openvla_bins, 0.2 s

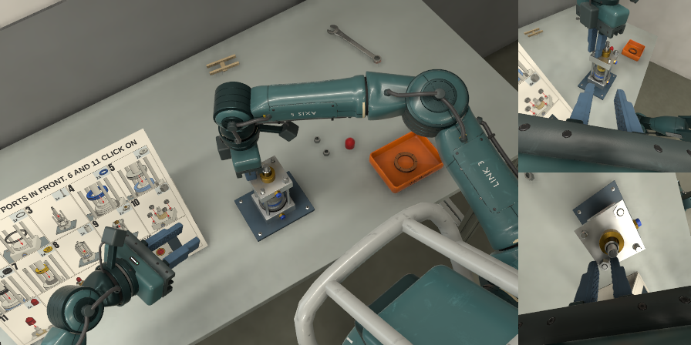R -18 -7 991, 10 47 88, 19 86 -48, 18. L -126 109 859, 63 -39 67, 74 55 -38, 30. Base. Camera 1019, -11 -47 -88

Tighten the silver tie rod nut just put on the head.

127 125 124 126 119 112 63 128 128 128 128 128 128 70 128 128 128
